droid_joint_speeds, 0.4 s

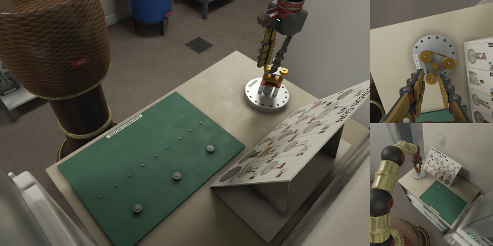R joints -34 46 24 61 0 49 -47, 641 405 152, 0 0 -100, 99 -16 0, 29. Torso joints 411. Base. Camera 935 -236 666, -45 44 -78, 68 73 2

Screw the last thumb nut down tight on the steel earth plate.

[0.00, 0.00, 0.00, 0.00, 0.00, 0.00, 0.00, 1.00, 0.000, 0.000, 0.000, 0.000]
